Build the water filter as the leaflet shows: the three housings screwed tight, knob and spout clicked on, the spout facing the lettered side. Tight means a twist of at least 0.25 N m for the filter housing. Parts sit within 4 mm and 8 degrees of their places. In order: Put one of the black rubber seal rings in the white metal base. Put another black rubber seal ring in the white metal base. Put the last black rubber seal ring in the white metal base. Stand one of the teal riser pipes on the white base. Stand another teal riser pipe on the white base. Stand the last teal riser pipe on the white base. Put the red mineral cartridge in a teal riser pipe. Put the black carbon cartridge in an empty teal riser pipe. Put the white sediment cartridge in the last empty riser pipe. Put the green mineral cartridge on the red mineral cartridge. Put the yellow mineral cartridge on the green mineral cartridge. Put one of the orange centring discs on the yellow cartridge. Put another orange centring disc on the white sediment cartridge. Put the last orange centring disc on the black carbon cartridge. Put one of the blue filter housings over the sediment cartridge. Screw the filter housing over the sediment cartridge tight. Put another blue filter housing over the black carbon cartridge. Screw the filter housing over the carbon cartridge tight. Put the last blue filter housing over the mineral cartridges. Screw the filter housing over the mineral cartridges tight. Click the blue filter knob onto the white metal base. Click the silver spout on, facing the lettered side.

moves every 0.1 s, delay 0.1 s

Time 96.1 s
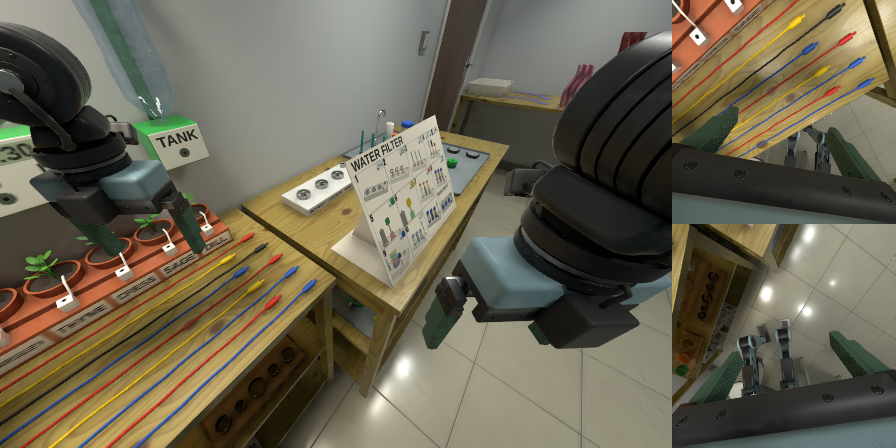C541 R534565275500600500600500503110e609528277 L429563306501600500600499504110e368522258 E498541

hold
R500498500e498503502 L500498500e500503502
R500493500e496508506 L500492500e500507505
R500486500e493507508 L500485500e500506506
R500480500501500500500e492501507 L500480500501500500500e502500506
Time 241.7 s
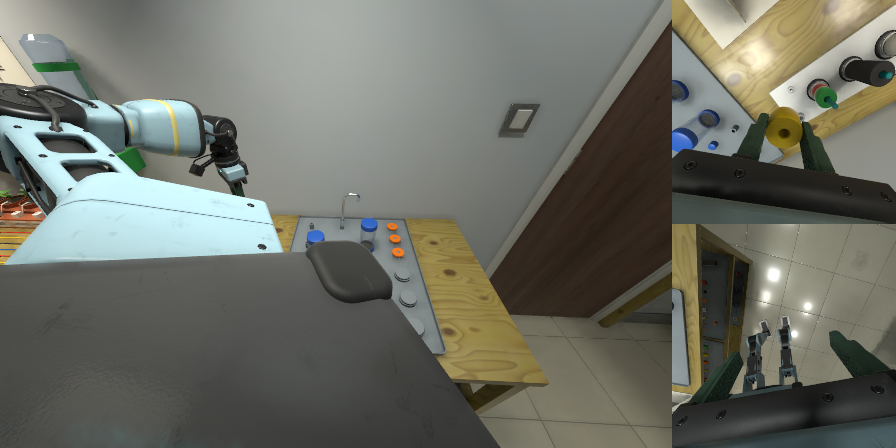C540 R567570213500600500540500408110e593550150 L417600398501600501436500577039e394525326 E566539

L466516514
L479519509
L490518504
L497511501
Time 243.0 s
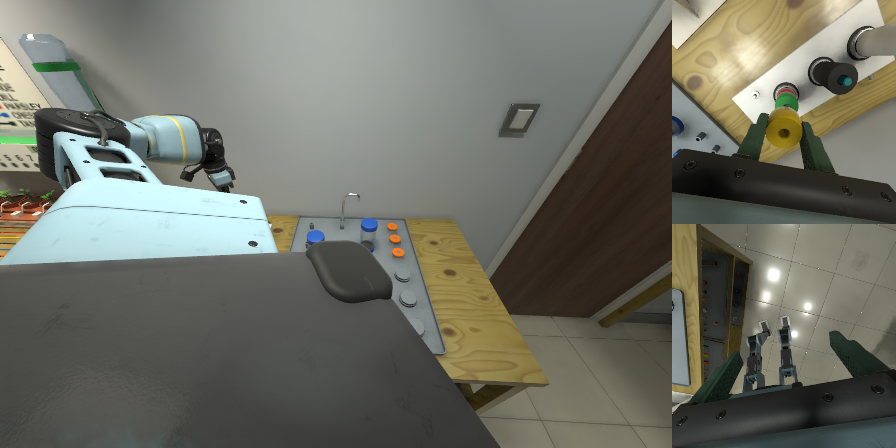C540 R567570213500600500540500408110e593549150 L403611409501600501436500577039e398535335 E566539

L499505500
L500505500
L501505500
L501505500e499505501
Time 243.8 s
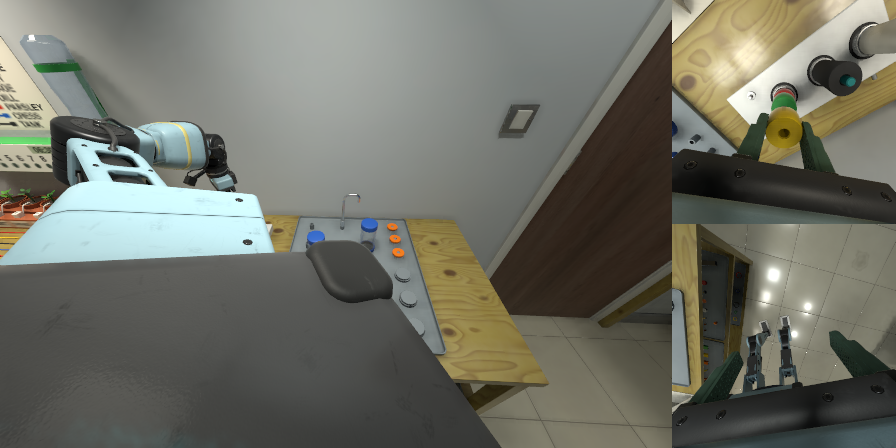C540 R567570213500600500540500408110e593550150 L403615410501600501436500577039e399537336 E566539

L500510500
L500520500
L500521500
L500516500
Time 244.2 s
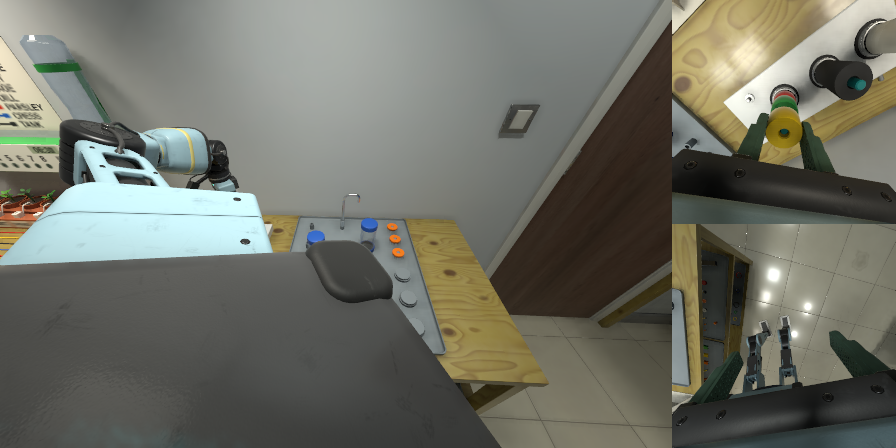C540 R567570213500600500540500408110e593550150 L403621410502600501436500577039e399539337 E566539

L500509500
L500504500500500500513
hold
hold
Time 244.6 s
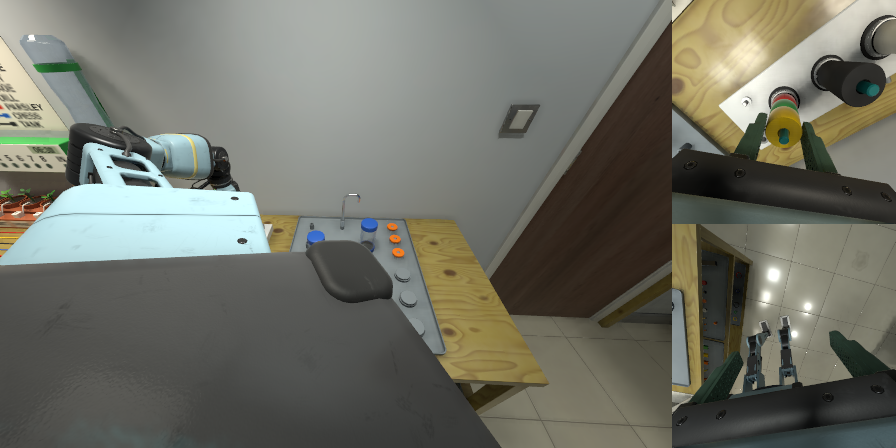C540 R567570213500600500540500408110e593550150 L403624410502600501436500577050e400541338 E566539

hold
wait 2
L500487500
L500473500
L502466500500502500500e496488493
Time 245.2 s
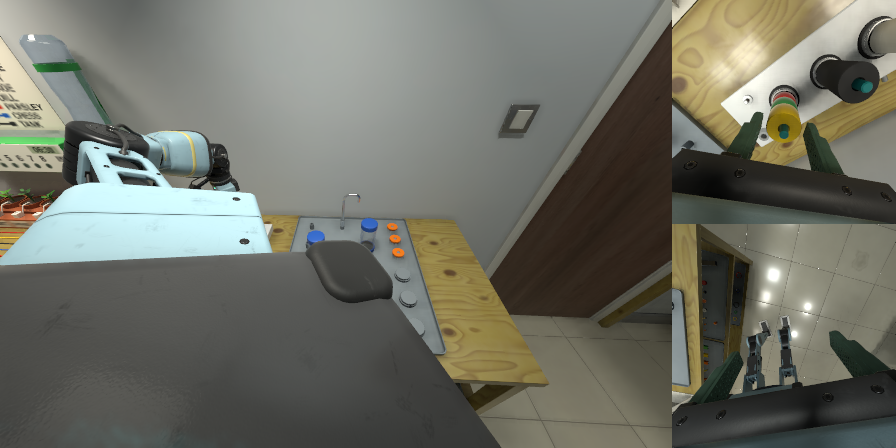C540 R567570213500600500540500408110e593550150 L403620410502600501436500577052e400540337 E566539

L507466500499506500508e497490494
L520474499499511501500e500491498
L533483499499516501500
L541492499499518501500
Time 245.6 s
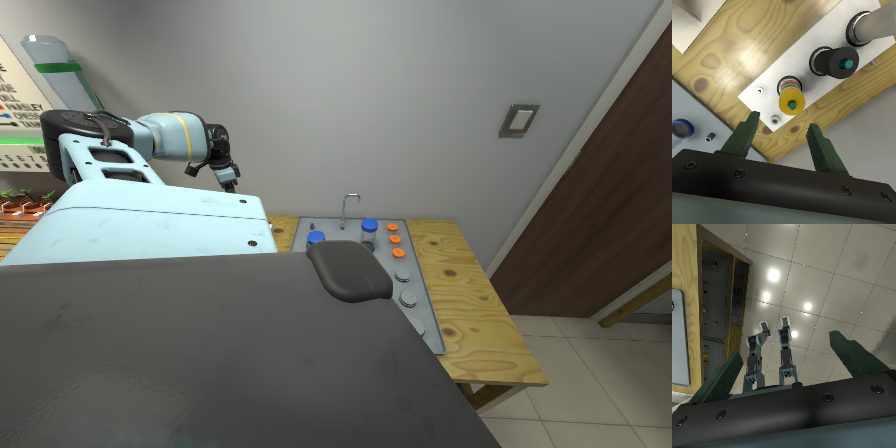C540 R567570213500600500540500408110e594550150 L409608410501600500446500584060e399535335 E566539

L543496499500518501500
L543499499500518501500
L543501499499518501500
L543502499499518501500e511507513
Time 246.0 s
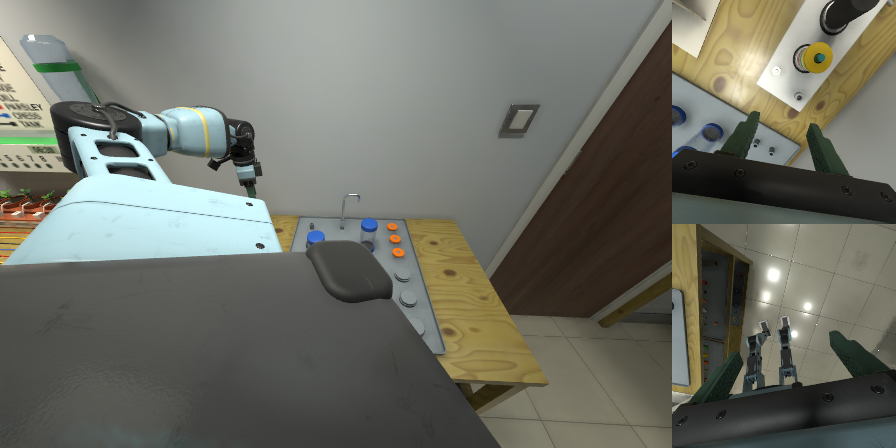C540 R567570213500600500540500408110e593550150 L427606409499600500471500596060e402533338 E566539

L544501499500519501500
L544500499500518501500
L543501499500518502500
L543501499500518502500
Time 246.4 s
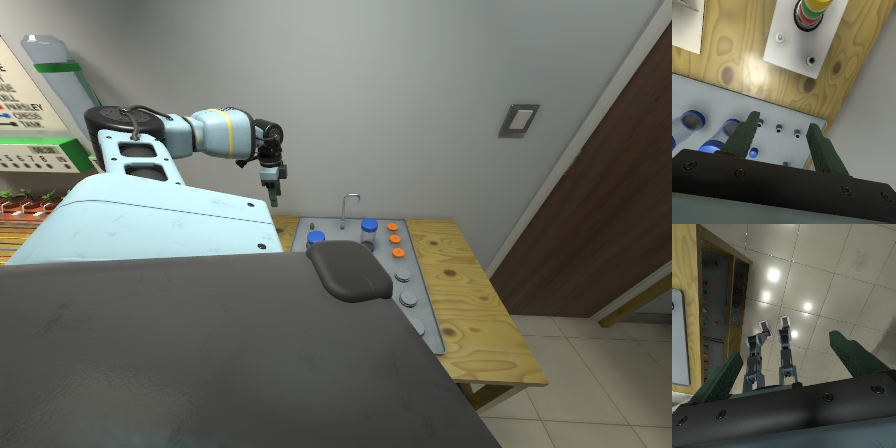C540 R567570213500600500540500408110e594550150 L447606409497600500499500600060e407535344 E566539

L543501499500518501500
L544501500500518501500
L544501500501518501500
L543501499501518501500
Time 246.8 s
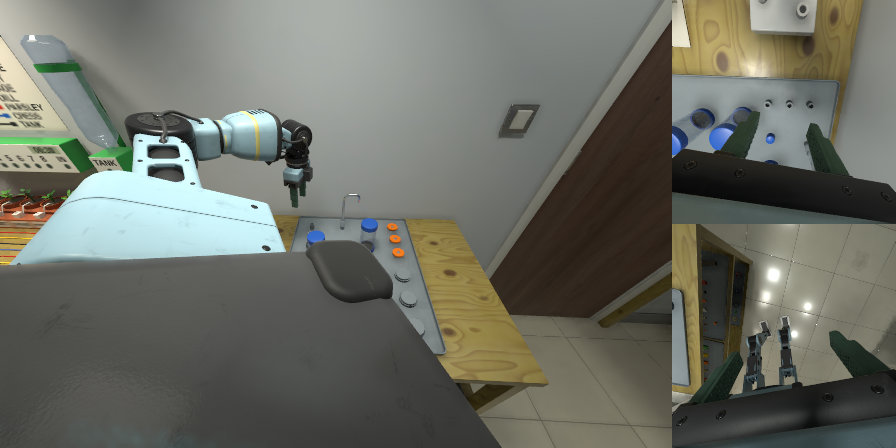C540 R567570213500600500540500408110e594550150 L466607408494600502527500596060e416539351 E566539

L543501499501518501500
L544501499501518501500
L544501499501519501500
L544501500501519501500
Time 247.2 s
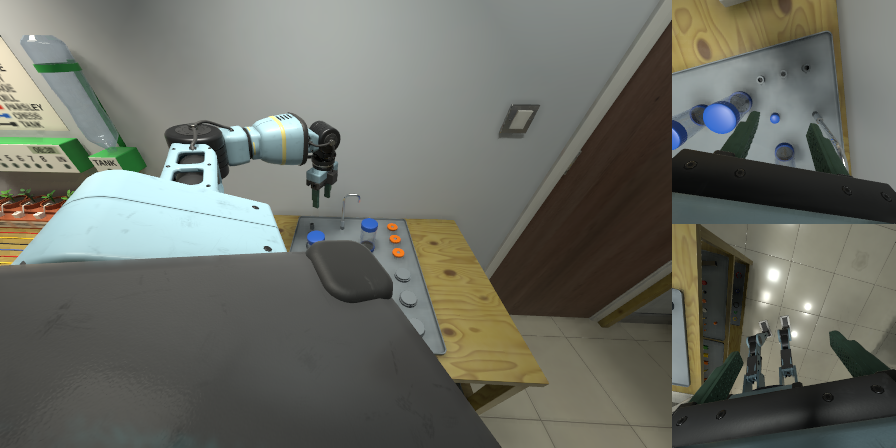C540 R567570213500600500540500408110e594550150 L485607408494600505552499585060e426545357 E566539

L544501500501518501500
L544501499501518501500
L544502499501518501500
L544503500501518501500e535510506
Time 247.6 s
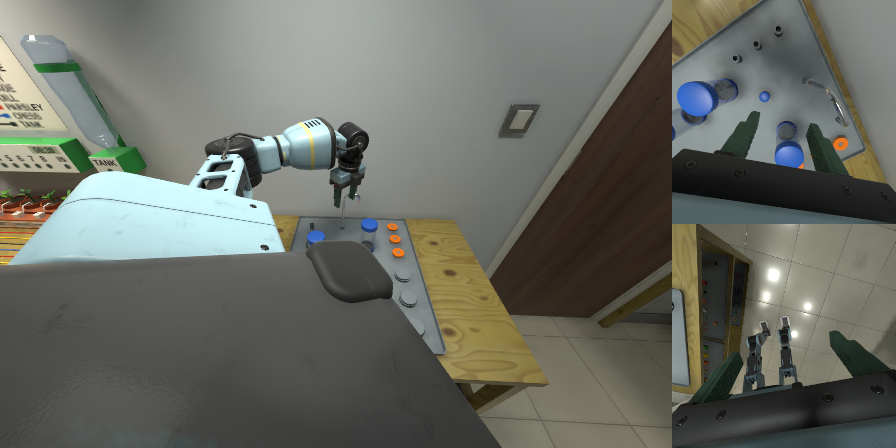C540 R567570213500600500540500408110e593550150 L504608407494600508574499567060e440553362 E566539

L544503500502518501500e537508505
L544504500502518500500
L543508499501518500500
L543510499502518500500
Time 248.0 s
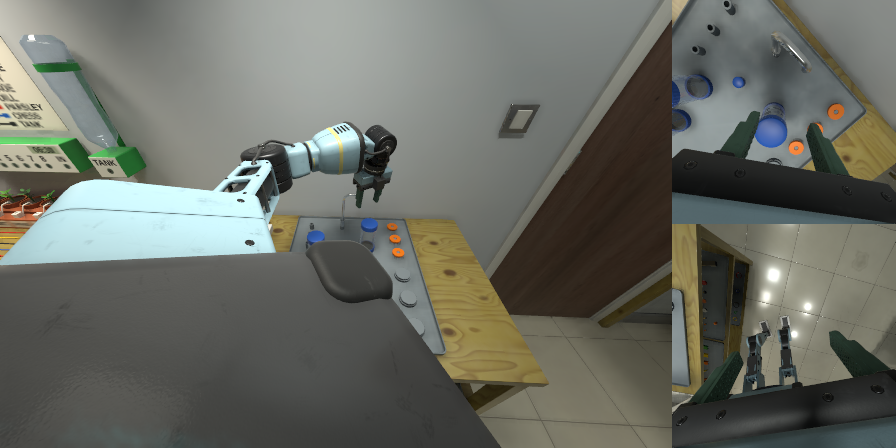C540 R567570213500600500540500408110e593550150 L524610407496599511590499544060e456557364 E566539

L542512499502518500500
L541516499502518500500
L538521499502518500500
L533528500502518500500
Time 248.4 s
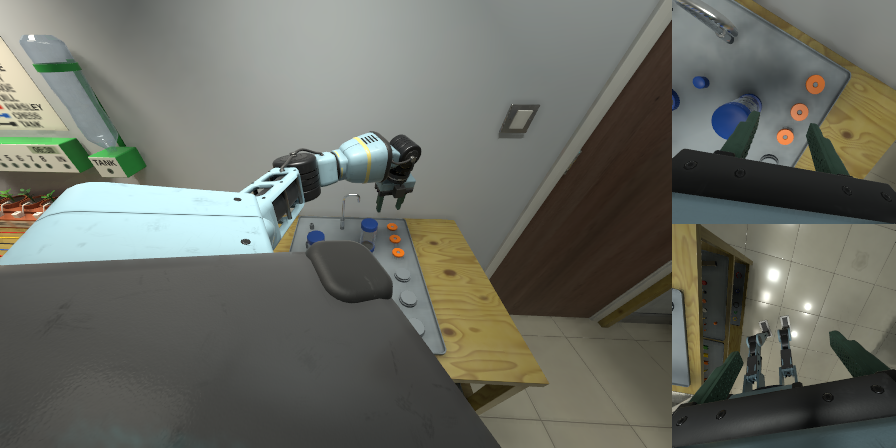C540 R567570213500600500540500408110e593550150 L542616406499599514598499518060e473561363 E566539

L526534500502518500500
L516537500501514500500
L507537500501510500500
L502532500
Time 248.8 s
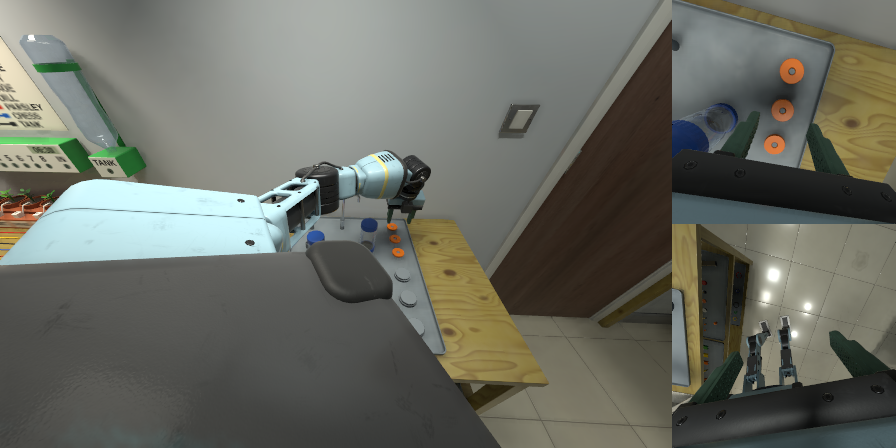C540 R567570213500600500540500408110e593550150 L552631406502599516600499495060e484567359 E566539

L501524500
L500513500
hold
hold
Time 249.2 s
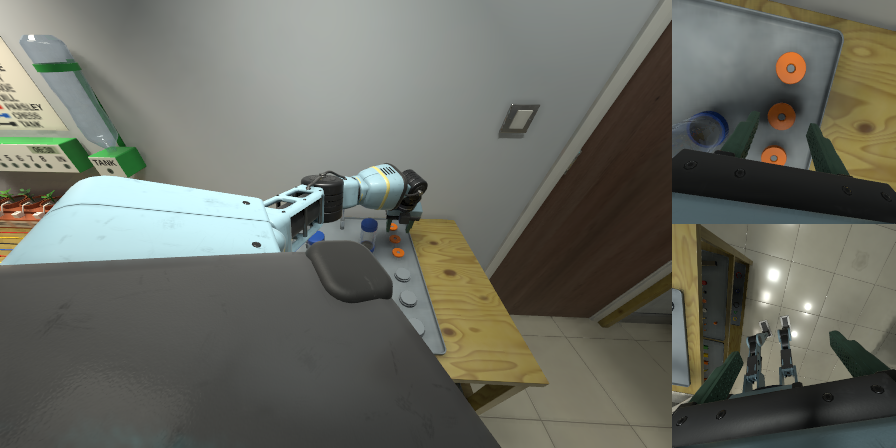C540 R567570213500600500540500408110e593550150 L552640406502599517600499492060e486571357 E566539

hold
L500514500
L500526500500501500500
L500527499
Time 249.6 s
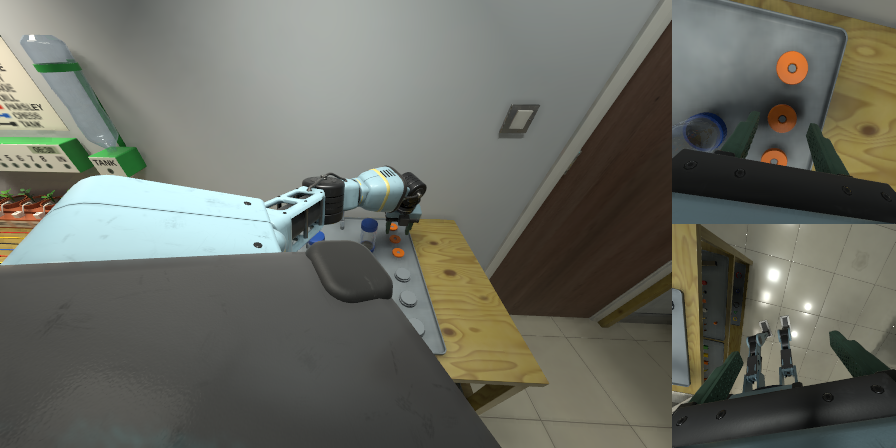C540 R567570213500600500540500408110e594550150 L552644406502599517600499492060e487572357 E566539

L499520499
L499511500
hold
hold
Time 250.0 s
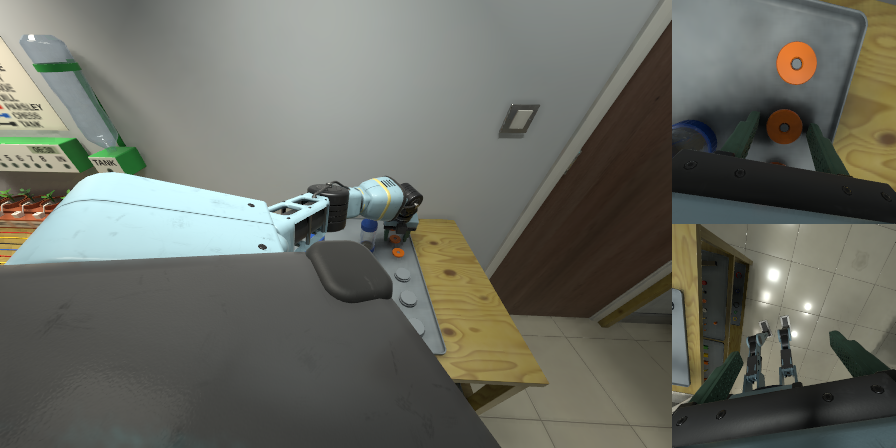C540 R567570213500600500540500408110e593550150 L552651406502599517600499491060e489576354 E566539

L500500500500500500477
hold
hold
hold
hold
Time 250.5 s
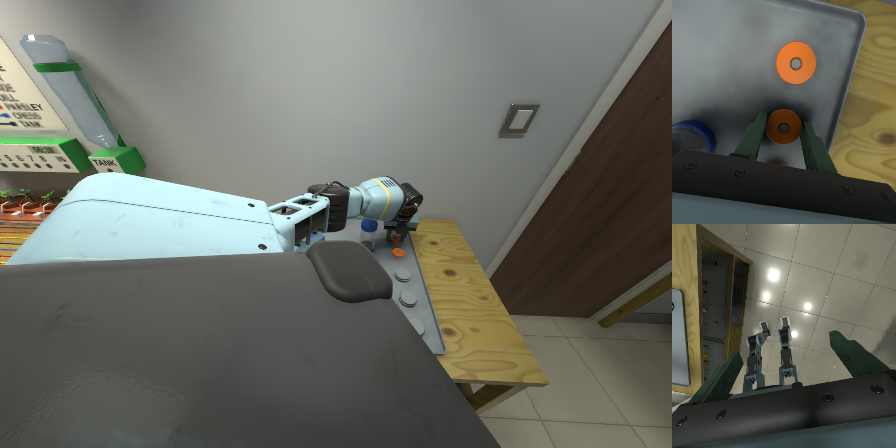C540 R567570213500600500540500408110e593550150 L552651406503599517600499491043e489576354 E566539

hold
L500497500500500500494
L500493500
L500484500
L500472500
L499458499500498500500
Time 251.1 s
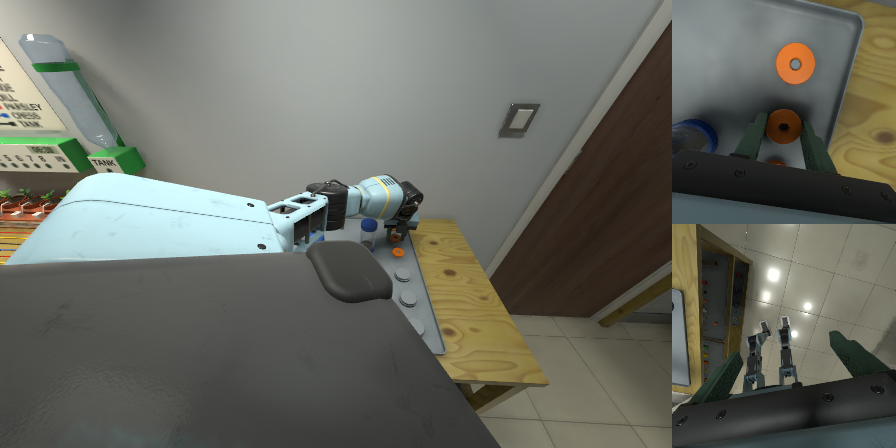C540 R567570213500600500540500408110e593550150 L551648406502599516600499491043e488575355 E566539

L496453499500496500500
L487452501500492500500
L475456501500489501500
L463463500499488501500
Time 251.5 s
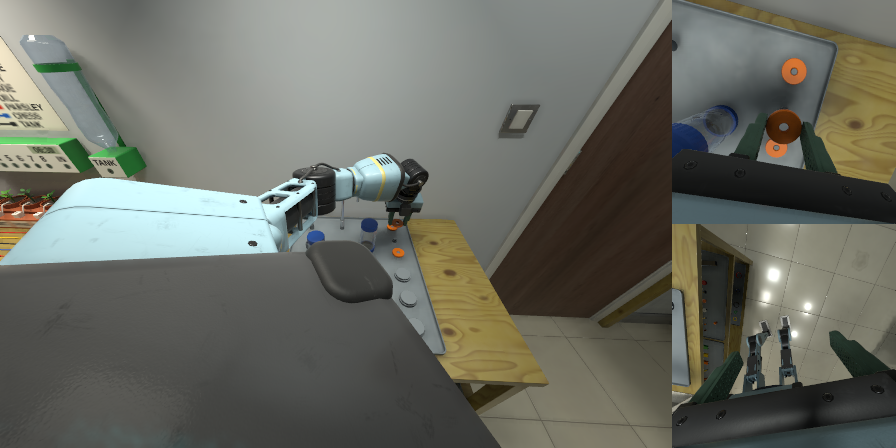C540 R567570213500600500540500408110e593550150 L549628406502598517600499498043e480567360 E566539

L455470501499487500500
L449477501499487500500
L447483501499487500500
L445487501500487500500
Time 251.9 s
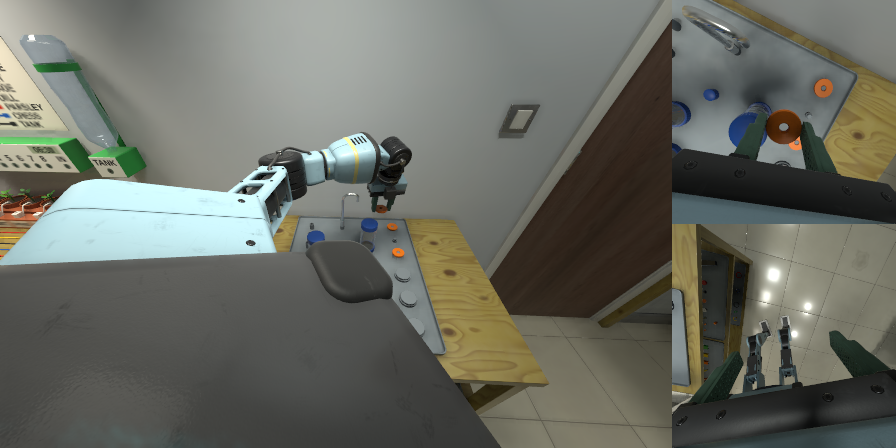C540 R567570213500600500540500408110e593550150 L531614407498599517599499516043e462560364 E566539

L444490501500487500500
L444492501499487500500
L444494501499487500500
L444495501499487501500
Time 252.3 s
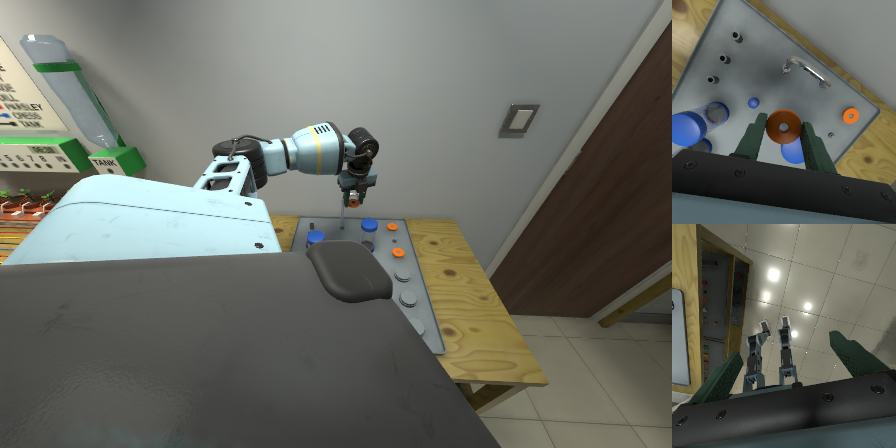C540 R567570213500600500540500408110e593550150 L507609407495599516593498536043e441553362 E566539

L445495501500488501500
L445495501500488500500
L444495501499487500500e465482481
L444495501499487500500
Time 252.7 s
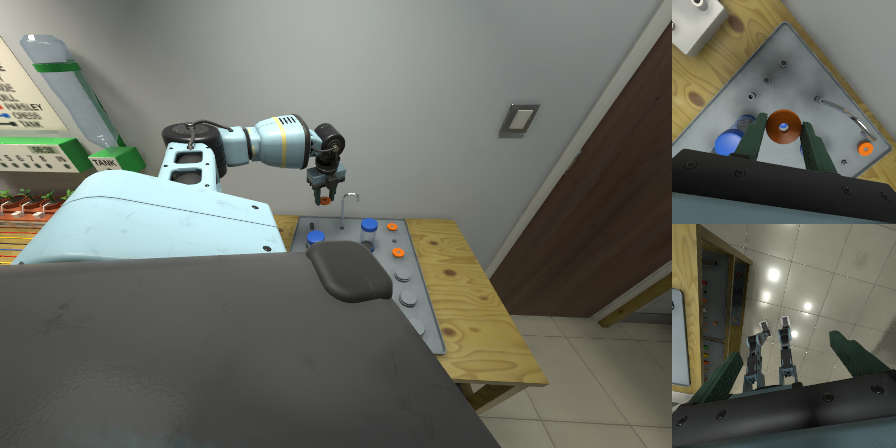C540 R567570213500600500540500408110e593550150 L482607408492598515585499553043e423543356 E566539

L445496501500487500500
L444496500500487500500
L444495500500487500500e475487478
L444495501500488500500e478492480
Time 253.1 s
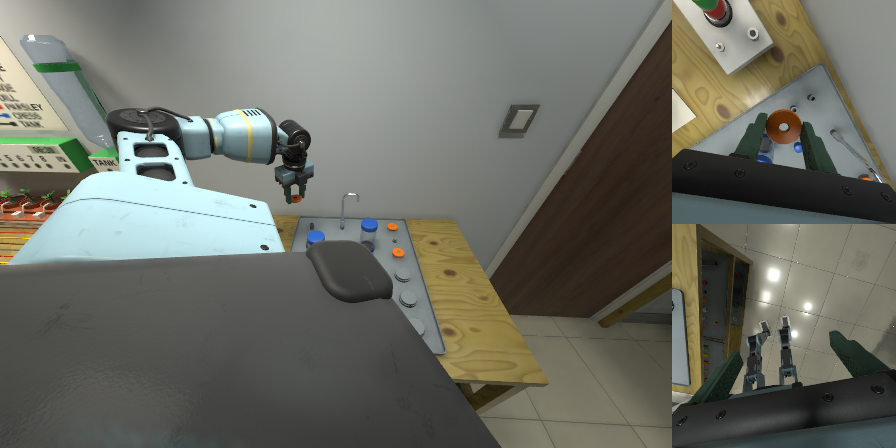C540 R567570213500600500540500408110e593550150 L458605408489599513573499568043e410536347 E566539

L445495501500488500500
L444495501500487501500
L445495500500487501500
L445495500500487500500e487497485
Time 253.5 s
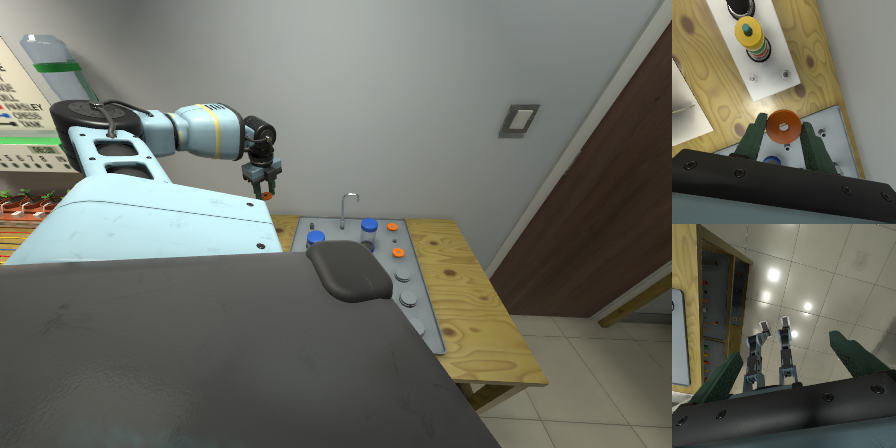C540 R567570213500600500540500408110e593550150 L433603409487599511558499581043e402532338 E566539

L445497500500488500500e488500486
L450501501500489500500e492501490
L457505501500490500500e495503495
L470510501500492500500
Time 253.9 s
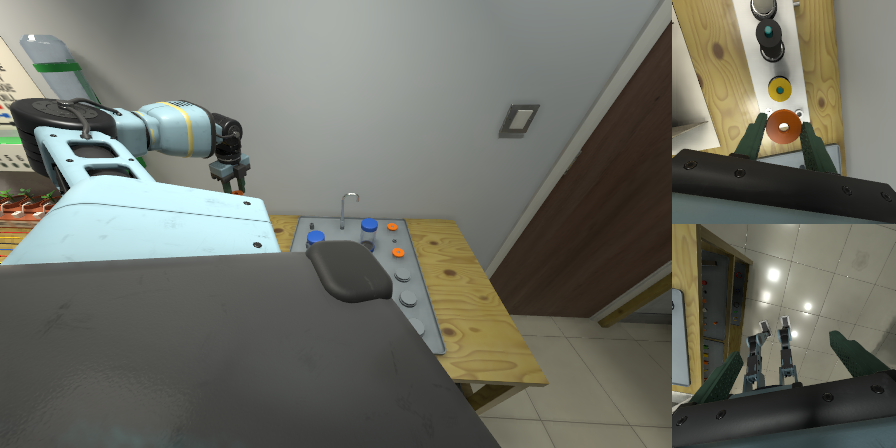C540 R567570213500600500540500408110e594550150 L409602409485599508542499591043e397531332 E566539

L483513500500495500500
L493510500500498501500
hold
hold
